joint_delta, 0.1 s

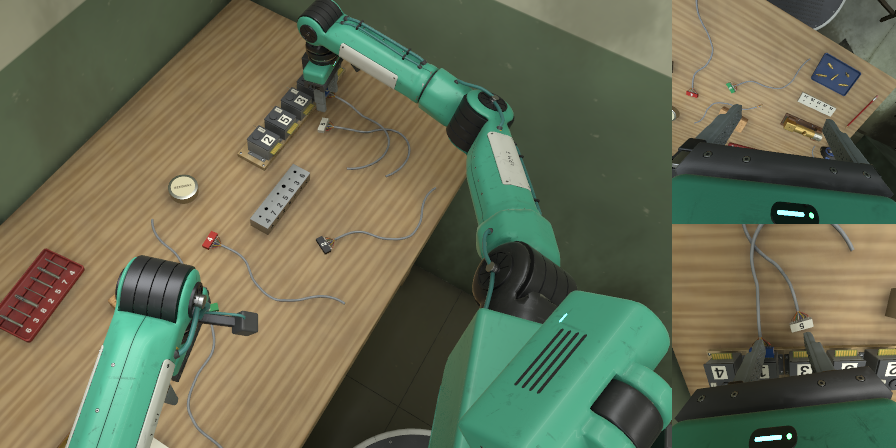R joints 33 70 -20 63 67 -101 -11, 487 -758 71, -12 1 -99, 14 99 0, 52. L joints 105 13 -84 97 -75 97 -94, 499 -48 315, 0 0 -100, 0 100 0, 110. Torso joints 660. Base. Camera 276 192 1184, 8 -50 -86, -96 -26 6

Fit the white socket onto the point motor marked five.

R496496486535501467488500 L500500500500500500501500 B500500500
